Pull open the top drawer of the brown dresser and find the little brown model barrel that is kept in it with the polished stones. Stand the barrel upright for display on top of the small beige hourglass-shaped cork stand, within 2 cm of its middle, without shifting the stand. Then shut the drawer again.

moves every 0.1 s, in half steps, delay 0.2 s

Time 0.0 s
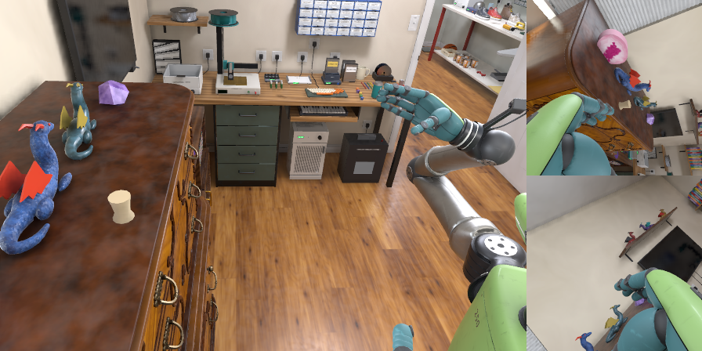C534 R574576420408488463469466589096t515488623i521606624m504606625r487607622l472604602e627650476 L519577291490487599592460504096t515512623i521394624m504394625r487393622l472396602e545653216

hold
Rm500498500
Ri498500500m500481499r500489501l500498501
Ri496500500m500456485r500458494l502476507
Ri495500500m502444462r502436467l506446496
Rm502458456r503448447l507438468
Ri498500500m502481468r502475456l504462454
Rr501496479l502488462
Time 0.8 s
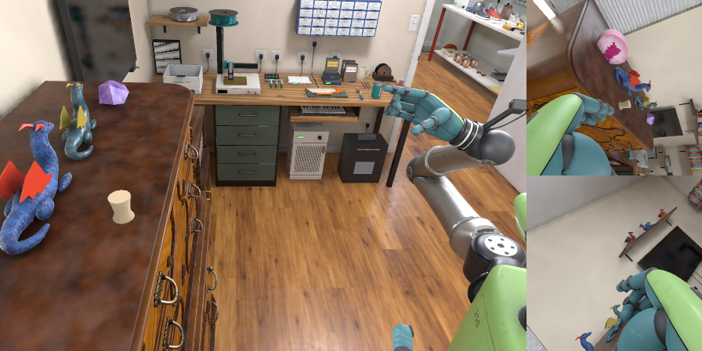C534 R574576420408488463469466589073t515488623i516605624m505548592r489543592l477551598e627650476 L519577291490487599592460504096t515512623i521394624m504394625r487393622l472396602e545653216

Rm500499494l500500484
Ri499500500m500500495r500501495l501500494
R493504506504500499500t500503501i500497501
R481512515507500496500t500508502i500492502m500500497r500501496l501500498
R462520530515498494500t500501500i500499500m501500500e489554498
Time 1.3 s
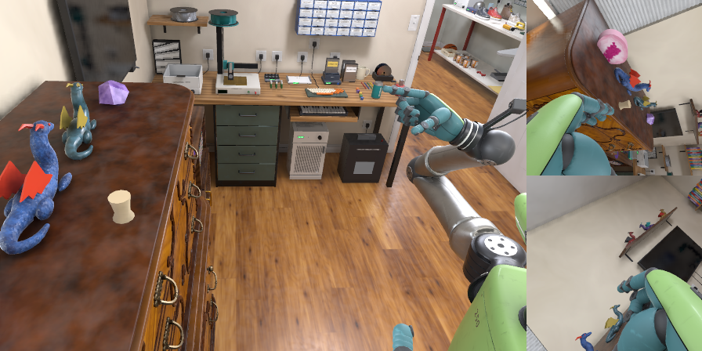C534 R574576420408489463469466589072t515488623i515605624m506543575r490540568l479539560e627650476 L519577291490487599592460504096t515512623i521394624m504394625r487393622l472396602e545653216

R444528542521496493500t500515503i500486503m500500499r500501498l500500499e476578494
R432536551524496490500t500502500i500499500m500500501r500501500l500500501e479584489
R431540554528498489500t500506501i500493501m500500499r500500499l500501500
R429540554531498491500t500513501i500487501m500500498r500500498l500501498
R425540557531498491500t500501499i500499499m500500501r500499500l500500501
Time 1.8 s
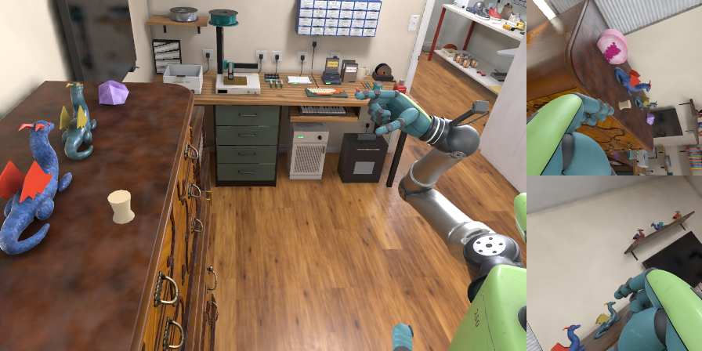C534 R560584430409502460463453580056t515498625i515595627m506543574r490541566l479539559e624665475 L519577291490487599592460504096t515512623i521394624m504394625r487393622l472396602e545653216

R427540557528498489500t500499499i500501499m500500501r500500501l500500501
R429540554528498489500t500496498i500505498
R427540555528496489500t500501499i500499499
R425540555528496489500t500503500i500496500
R427542555530498489500t500505500i500495500
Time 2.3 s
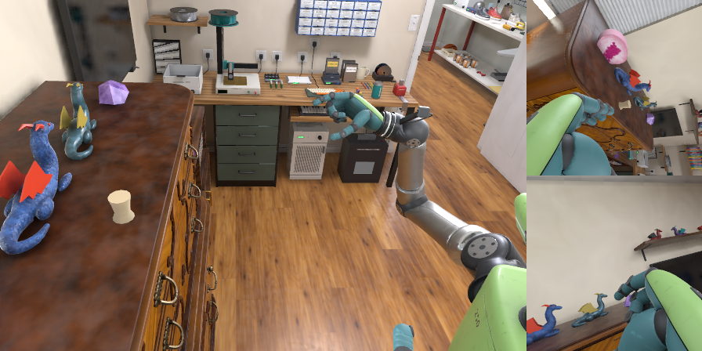C534 R538597447412525461455436561050t515502624i515591625m506543574r490540566l479539559e625678472 L519577291490487599592460504096t515512623i521394624m504394625r487393622l472396602e545653216

R427540555531498491500t500505500i500494500
R427540555531498491500
R427540555528498489500t500505500i500495500
R427540555528498489500t500504500i500495500
R426540553531498491500t500505500i500495500
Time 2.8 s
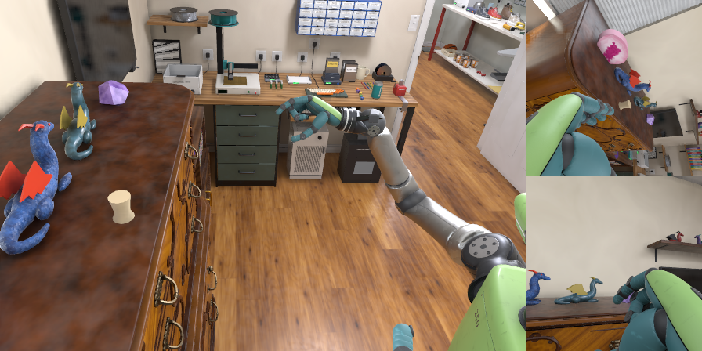C534 R518609462416544468446426540041t515508624i515584625m506543574r490540566l479539560e622675472 L519577291490487599592460504096t515512623i521394624m504394625r487393622l472396602e545653216

R426540553531498491500t500509500i500495500
R427540555530496489500t500504500i500495500
R428540552528498489500t500508500i500495500
R429540546527498491500t500503500i500495500
R431540539525498492500t500503500i500495500
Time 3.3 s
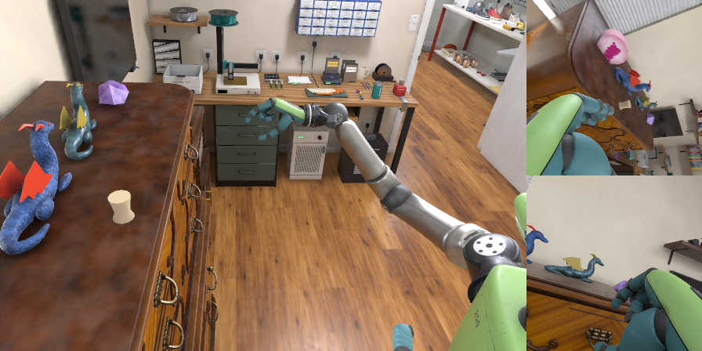C534 R500620476422559478437424519029t515516624i515576625m506543574r490540566l479539560e610672470 L519577291490487599592460504096t515512623i521394624m504394625r487393622l472396602e545653216

R431540531523498492500t500504500i500495500
R435540522521500493500
R439540513517500494500t500504500
R442538506514500497500t500506499i500494499
R444538499510500498500t501514497i502486497m500500497r500500497l500500498
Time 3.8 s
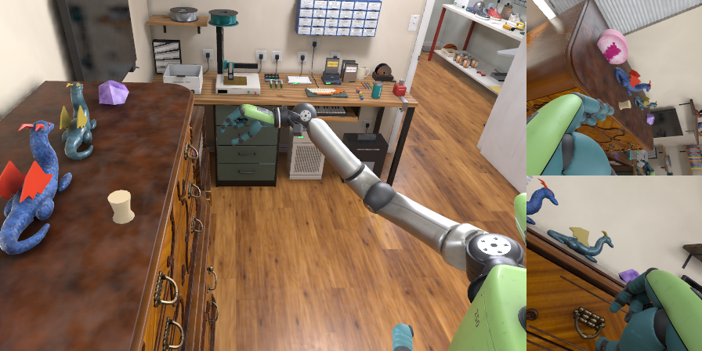C534 R481632485428568490431427502020t515522624i516570625m506543574r490540566l479539560e595668465 L519577291490487599592460504096t515512623i521394624m504394625r487393622l472396602e545653216

R452534495508500498500t500502500i500498500m500501500r500499500l501500500
R462526497508500498500t499497501i499505501m500500501r500500501
R477516499l500500501
hold
Rt500499500
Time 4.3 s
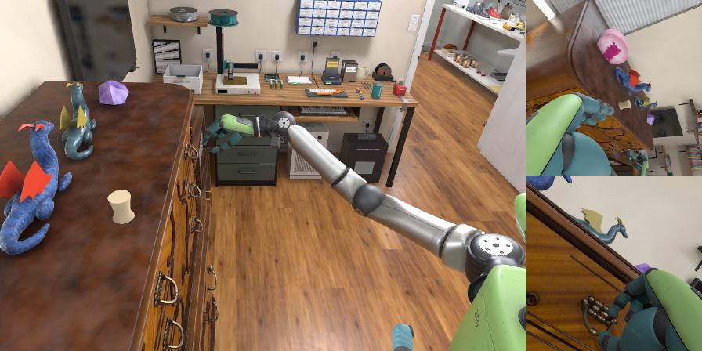C534 R468641485429571495429429495015t515526624i515568625m506543574r490540566l479539559e584666458 L519577291490487599592460504096t515512623i521394624m504394625r487393622l472396602e545653216

hold
Rt500502500i500499500
R496506501t500504499i500497499
R488516501t501509498i501493498m500500498r500500498l501500499
R480524501t500502500i500498500m499500500r500500499l501500500
R475526500t501510498i501491498m500500499r500500498l500500499
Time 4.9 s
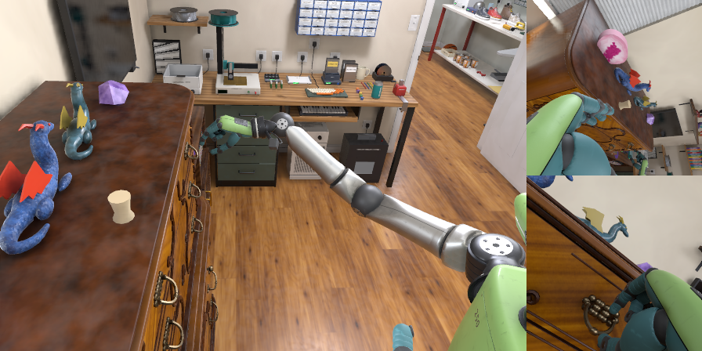C534 R468642485429571495430429495014t515526624i515568625m506543574r490540566l478539559e584666458 L519577291490487599592460504096t515512623i521394624m504394625r487393622l472396602e545653216

R477524499t502519494i503481494m500500497r500500497l500500497
R480522501t500501500i500499500m500500501r500500501l500500501
R482518500500502500500t499491503i498509503
R485514499r500500502l500500502
R489510498r500500501
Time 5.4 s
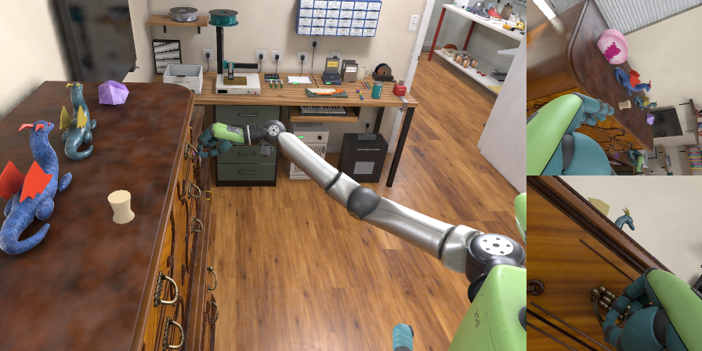C534 R462648485429571495429429495000t516541621i518554622m506543572r490540564l479539557e580666455 L519577291490487599592460504096t515512623i521394624m504394625r487393622l472396602e545653216

Rt500497500
hold
Rt500502500i500499500
Rt500506500i500494500
hold
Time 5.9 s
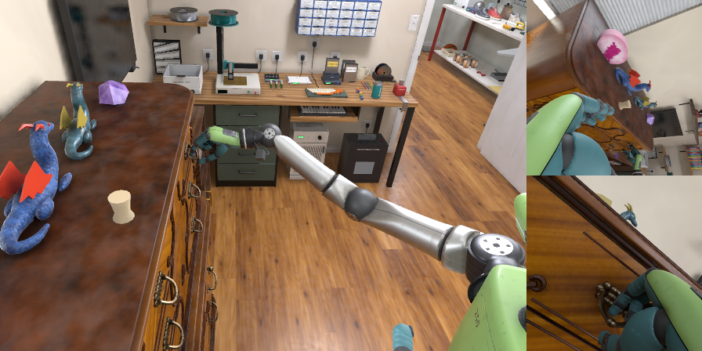C534 R460650485429571496429429496011t515528624i515565626m506543574r490540566l479539559e578666454 L519577291490487599592460504096t515512623i521394624m504394625r487393622l472396602e545653216

Rt500505500i501494500
Rt500505500i501494500
Rt500505500i501494500
Rt500505500i501494500
Rt500505500i500499499
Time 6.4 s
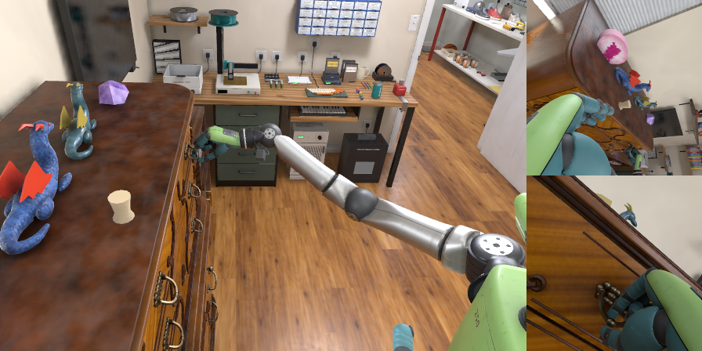C534 R460650485429571496429429496000t515535625i516558626m506543574r490540566l479539559e578666454 L519577291490487599592460504096t515512623i521394624m504394625r487393622l472396602e545653216

Rt501509497i502488496m500500499r500500499
Rt503523489i505473487m500500497r500500497l500500498
Rt505536479i508462476l501500497
R508502500t505538478i508462475m500500497r500500497
R518500500t505537479i509462475m500500497r500500497l501501497
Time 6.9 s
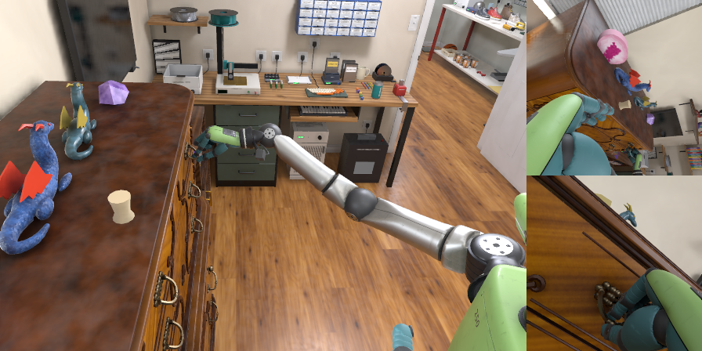C534 R459650485429571496429429496000t515539625i516554626m506543573r490540565l478539559e578666454 L519577291490487599592460504096t515512623i521394624m504394625r487393622l472396602e545653216

R537492499t504533481i508464477m500500497r500500497
R556490501m500500497r500500497l500500498
R577490502t506532481m500500497r500500497l500500498
R594490504m500500497l500500498
R602490504m500500497r500501497l500501498e593528543
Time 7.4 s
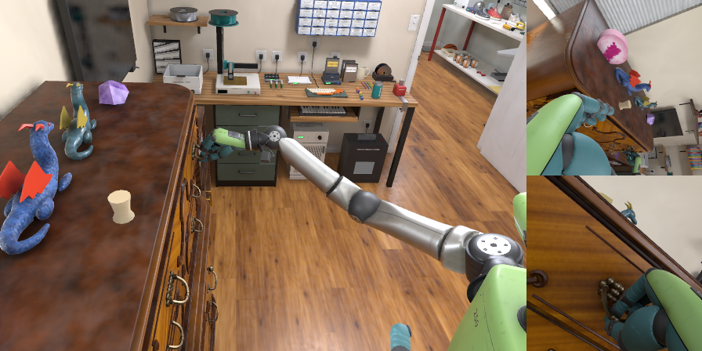C534 R467652486430571496429430496000t514545622i517552625m506543568r490540560l479540555e587673459 L519577291490487599592460504096t515512623i521394624m504394625r487393622l472396602e545653216

R606490503m500500497l500501498
R606490503
R606490503m500501498r499501499l500501499
R606492505
R606492505m500501499r499502499
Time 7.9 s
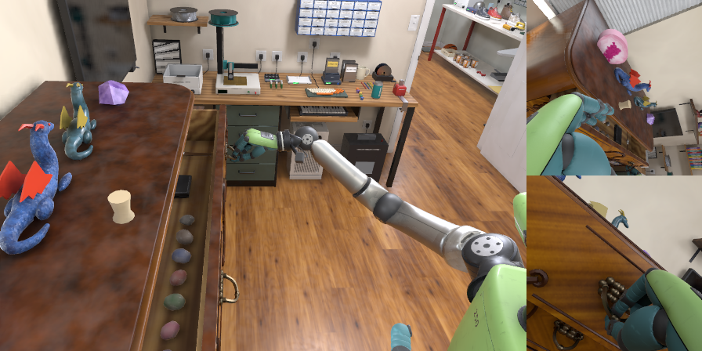C534 R490652487430571496429429496000t514545622i517552625m506544564r491541557l478541552e608679467 L519577291490487599592460504096t515512623i521394624m504394625r487393622l472396602e545653216

R604492504500498500500
R604492504
R602492504
R599492503
R589492503
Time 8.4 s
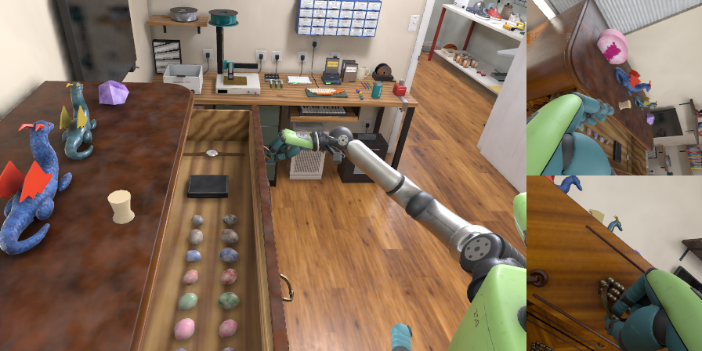C534 R516652489429571496429429496000t514546622i517552625m506545563r490543556l478542551e635679472 L519577291490487599592460504096t515512623i521394624m504394625r487393622l472396602e545653216

R577492502
R560492500
R543492500
R527492500
R514492499
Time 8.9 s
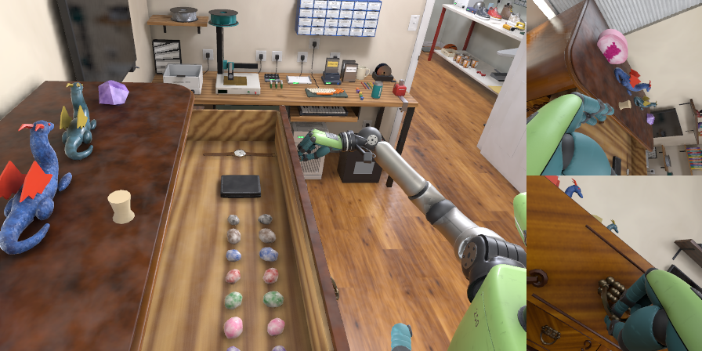C534 R537652490429571496429429496000t512546621i517551625m506545563r490543556l478542551e649685468 L519577291490487599592460504096t515512623i521394624m504394625r487393622l472396602e545653216

Ri508465478
Rt510531481
Rt509530483i507467480
Rt504515493i503483492
R507492496t500500499i500499500
Rt500499500i500501500
Rt500499500i500500499
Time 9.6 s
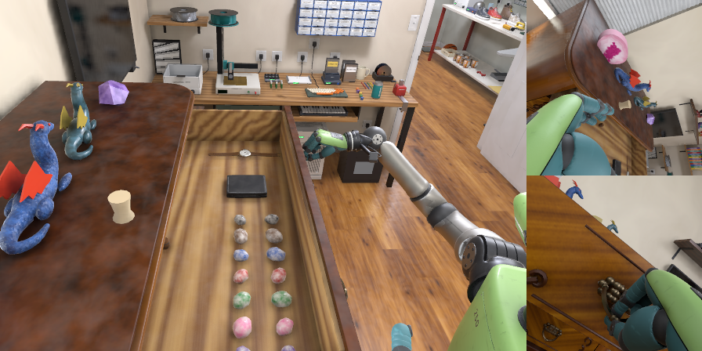C534 R540652490430571496429430496000t511545622i517552625m506545563r490543556l478542551e650687468 L519577291490487599592460504096t515512623i521394624m504394625r487393622l472396602e545653216

Rt501499500i500500499
R502496500t501499500i500501499
Rt503489501i499509499m500500502r500498503l500500502
Rt504485501i498512499m500499507r500498506l500499503
Rt504486502m500499505r500499504l500499503
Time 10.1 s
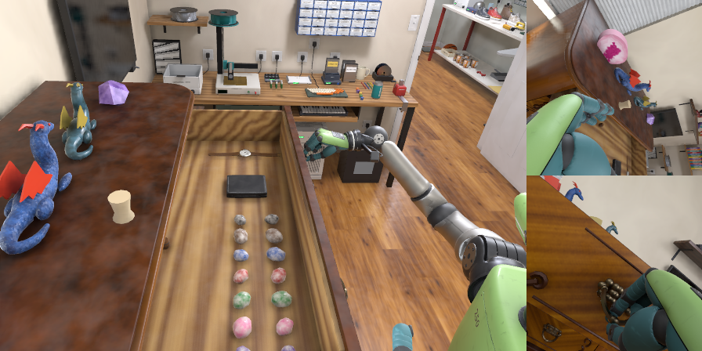C534 R540651490429571496429429496000t511541622i517555625m506545563r490543556l478542551e650687468 L519577291490487599592460504096t515512623i521394624m504394625r487393622l472396602e545653216

Rt502494501i499504501m500497505r500500503l501498505
Rt501500501m500498504r500500502
R502500500l501499504
Rt500501500r500500502
R502500501i500499500m500501502r500500502
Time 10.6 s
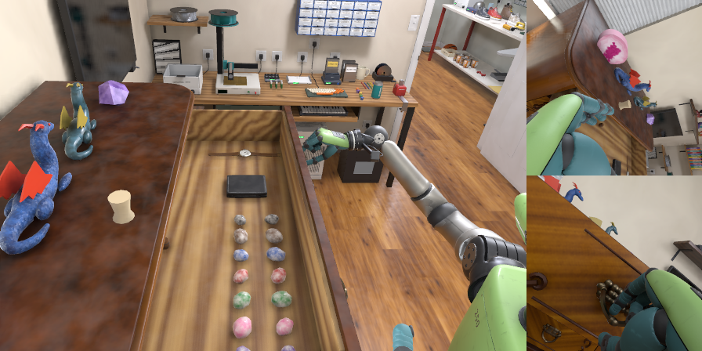C534 R540651490429571496429429496012t515527624i515567625m506542570r490541562l478540557e650687468 L519577291490487599592460504096t515512623i521394624m504394625r487393622l472396602e545653216

R502498501r500500502l500500501
R504498499r500500502
R508492500m500501501
R515484501m500501501
R519474502m500501501
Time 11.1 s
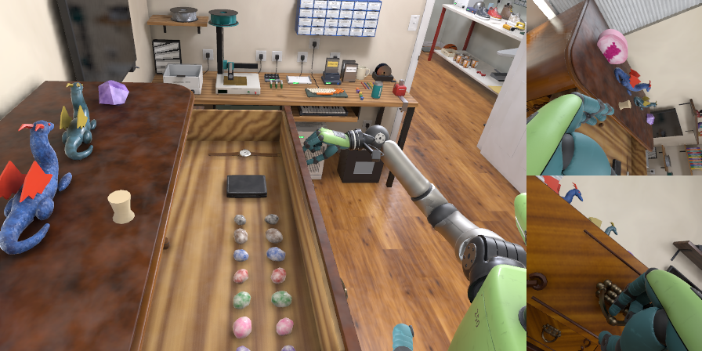C534 R541650490429571496430429496011t515529624i515566626m506542573r490541565l478539559e651687468 L519577291490487599592460504096t515512623i521394624m504394625r487393622l472396602e545653216

R523464501
R519464502
R513464501t500499500
R505468495501492498500
R500468484501480494500
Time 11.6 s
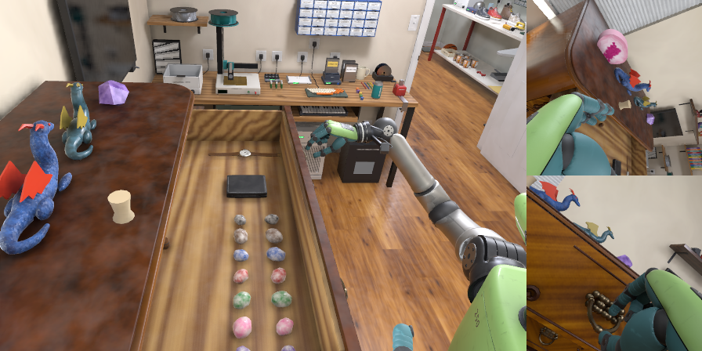C534 R546643490429571496430429496011t515529624i515566626m506543574r490541565l478539559e651684469 L519577291490487599592460504096t515512623i521394624m504394625r487393622l472396602e545653216

R495460470501470494500t500499500i500501500
R494450460497464497500
R494446458492468502500t500499500i500502500
R492448461488476509500i500501500e502452508
R489456462483484514500t500499500i500501500e501474504
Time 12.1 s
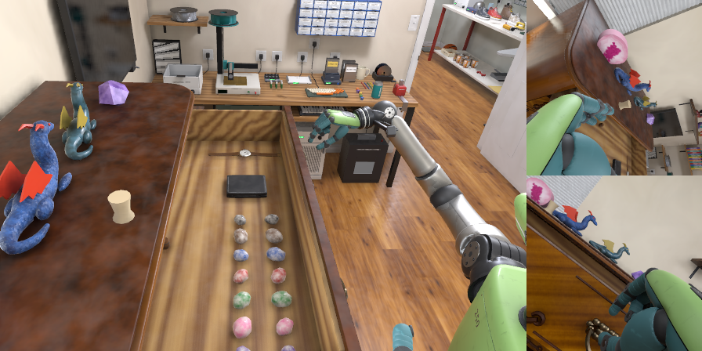C534 R546630483435573479430431480013t515527624i515566626m506543574r490541565l478539559e650666474 L519577291490487599592460504096t515512623i521394624m504394625r487393622l472396602e545653216

R484462461479488515500e496492501
R478464460477490516500t500498500i500502500e488504501
R474464459473492517500t500499500i499500500e484512502
R471466458469494516500t500498500i499502500
R467470457464494515500t500499500i500501500
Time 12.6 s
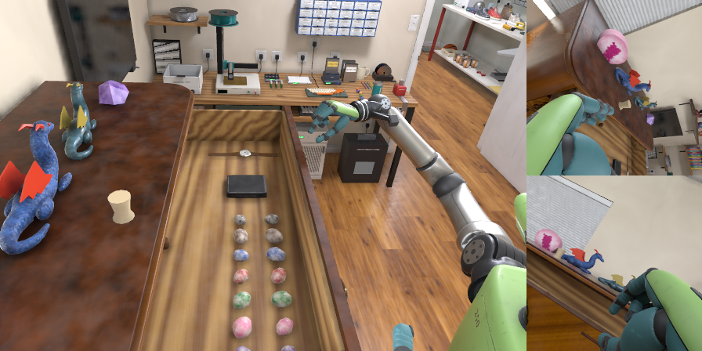C534 R542619472431560460441421483015t515526624i515568626m506543574r490541565l478539559e649663475 L519577291490487599592460504096t515512623i521394624m504394625r487393622l472396602e545653216

R463470458464494513500t500498500i500502500
R463472458464496511500t501500500i500500499
R461474460463496509500t500498500i500502500
R462478462465494507500t500499500i500501500
R460480460468492504500t500497500i500503500
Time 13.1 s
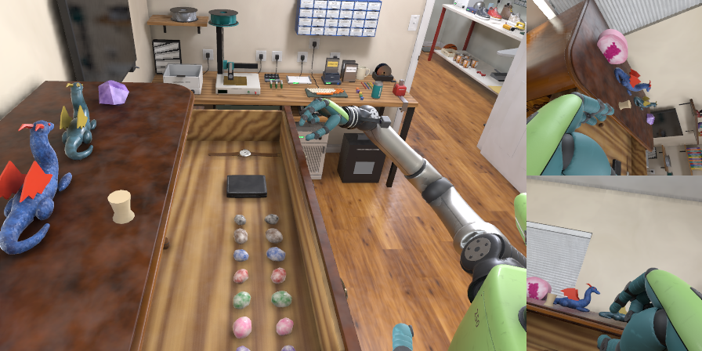C534 R532609458427533440453412510017t515524624i515569625m506543574r490541565l478539559e640669474 L519577291490487599592460504096t515512623i521394624m504394625r487393622l472396602e545653216

R458480461469492501500t500499500i500501500
R456482461471492499500t500498500i500502500e463494501
R453484460470492495500e465488500
R453488460473490492500t500498500i500502500e461486499
R451490458477490489500t500499500i500501500e459480500
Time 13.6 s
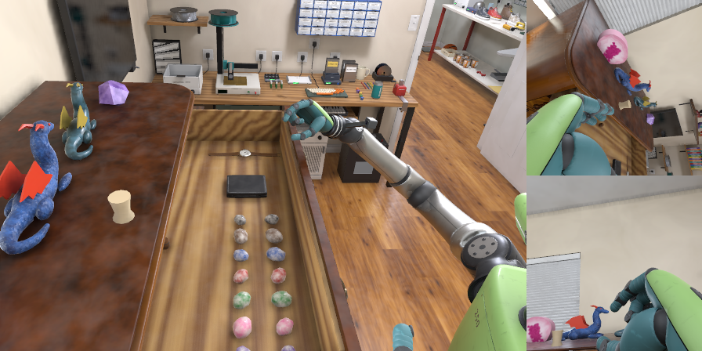C534 R521603448432513428452417530021t515522624i515572625m506543574r490541565l478539559e631671474 L519577291490487599592460504096t515512623i521394624m504394625r487393622l472396602e545653216

R449492459478490485500t500498500i500502500
R451496458481488482500
R451502460484488477500
R452506462487488472500
R454508462489490470500
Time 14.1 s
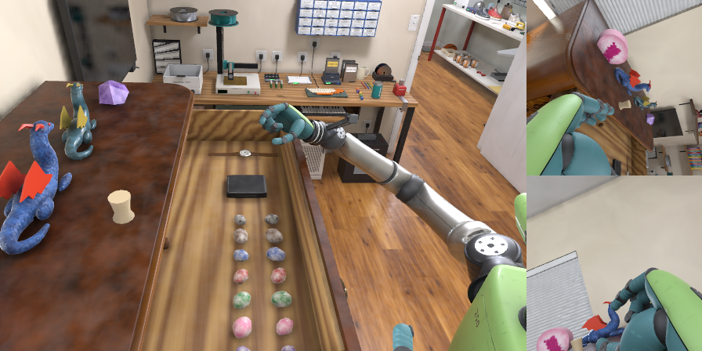C534 R508600436441504420439432541024t515520624i515574625m506543574r490541565l478539559e619665474 L519577291490487599592460504096t515512623i521394624m504394625r487393622l472396602e545653216

R454514464490492465500
R457520465491492463500
R459522469492494461500e478444493
R461526468494498458500
R464528470494502458500
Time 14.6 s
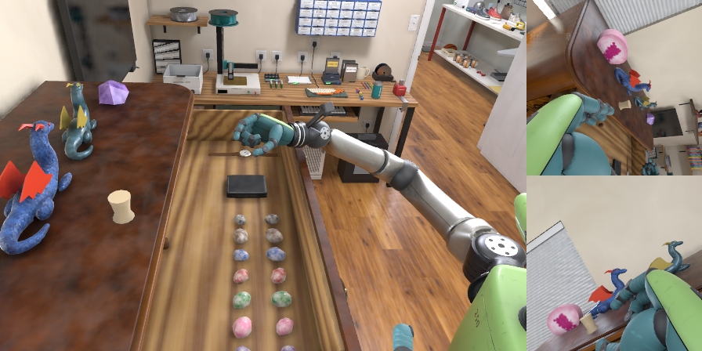C534 R496604426452510413419458540025t515519624i515574625m506543574r490541565l478539559e611652473 L519577291490487599592460504096t515512623i521394624m504394625r487393622l472396602e545653216

R466532469495506456500
R466534469497508455500
R468534471500512457500
R471534474500516459500
R471534474501520461500e471448474
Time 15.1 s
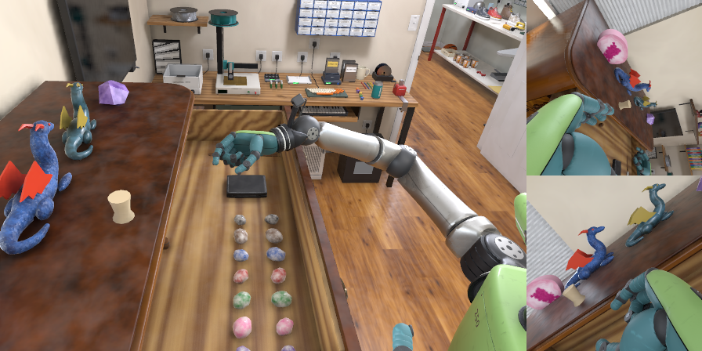C534 R485613416457526413410499544025t515519624i515574625m506543574r490541565l478539559e602635468 L519577291490487599592460504096t515512623i521394624m504394625r487393622l472396602e545653216

R471536474503522462500e468446471
R471538472508526463500
R471538474510530467500
R473536474514532472500
R473534476515532476500
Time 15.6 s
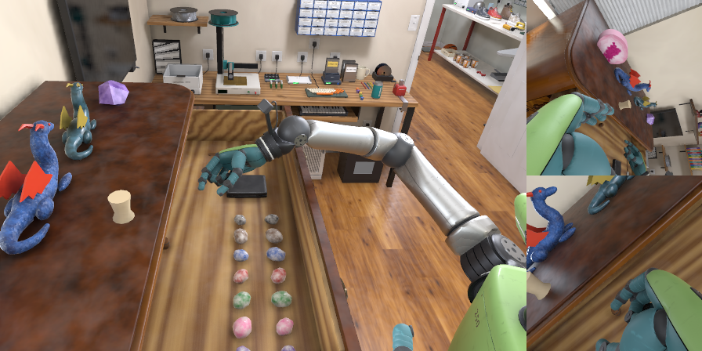C534 R477624409453544424426527562025t515519624i515574625m506543574r490541565l478539559e593622459 L519577291490487599592460504096t515512623i521394624m504394625r487393622l472396602e545653216

R473534474518534479500
R473536472524536480500
R473534472527534483500
R473532472530530487500e450462420
R475530473535528490500
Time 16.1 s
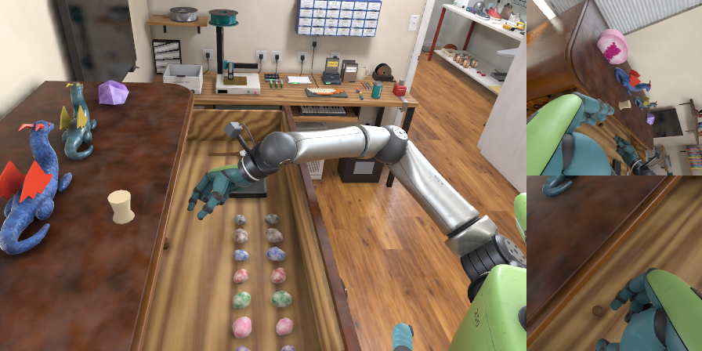C534 R470634404445564447453529583025t515519624i515575625m506543574r490541565l478539559e583613447 L519577291490487599592460504096t515512623i521394624m504394625r487393622l472396602e545653216

R474530471539526491500
R477526473537522491500
R482520478529516491500
R490514486519510495500
hold
